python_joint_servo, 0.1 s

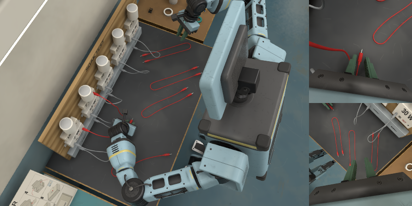R joints 125 76 -89 125 104 -84 -7, 401 -311 288, 16 23 -96, 83 -56 0, 24. L joints 89 41 -95 91 97 -50 -50, 495 128 19, 0 -51 -86, -100 2 -2, 24. Torso joints 459. Base. Camera 219 489 1446, 13 -34 -93, -92 -39 1
right.servo_j([2.183, 1.335, -1.561, 2.175, 1.808, -1.468, -0.118])
right.gripper.move(0.024)
left.servo_j([1.561, 0.717, -1.654, 1.589, 1.690, -0.864, -0.872])
left.gripper.move(0.024)
torso.move(0.459)
base.move(0.000, 0.000, 0.000)

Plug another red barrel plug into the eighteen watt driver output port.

right.servo_j([2.179, 1.334, -1.564, 2.173, 1.805, -1.465, -0.120])
left.servo_j([1.559, 0.701, -1.674, 1.569, 1.695, -0.847, -0.879])
torso.move(0.460)
